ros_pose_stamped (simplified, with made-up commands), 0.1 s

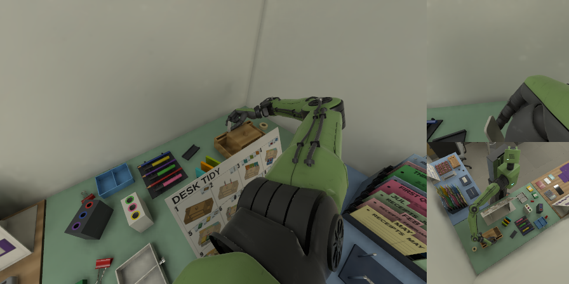R 410 -545 120, 17 80 -58, 98 -20 1, 9, tips 13 32 125, 16 69 126, 7 44 67, -10 42 60. Base. Head -49 46. Camera 103 -61 584, 46 -52 -72, -75 -66 0
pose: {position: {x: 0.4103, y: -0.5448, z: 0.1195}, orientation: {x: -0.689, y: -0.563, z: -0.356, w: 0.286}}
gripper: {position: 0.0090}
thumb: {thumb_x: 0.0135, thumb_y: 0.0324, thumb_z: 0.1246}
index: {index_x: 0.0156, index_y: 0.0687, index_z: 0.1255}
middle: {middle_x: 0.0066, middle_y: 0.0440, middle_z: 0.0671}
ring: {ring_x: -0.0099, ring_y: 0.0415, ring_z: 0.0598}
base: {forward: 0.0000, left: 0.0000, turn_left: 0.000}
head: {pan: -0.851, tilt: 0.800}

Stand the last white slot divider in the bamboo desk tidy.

pose: {position: {x: 0.4103, y: -0.5451, z: 0.1163}, orientation: {x: -0.689, y: -0.563, z: -0.356, w: 0.286}}
gripper: {position: 0.0000}
thumb: {thumb_x: 0.0143, thumb_y: 0.0371, thumb_z: 0.1235}
index: {index_x: 0.0161, index_y: 0.0636, index_z: 0.1247}
middle: {middle_x: 0.0061, middle_y: 0.0440, middle_z: 0.0666}
ring: {ring_x: -0.0100, ring_y: 0.0418, ring_z: 0.0593}
base: {forward: -0.0001, left: 0.0000, turn_left: -0.001}
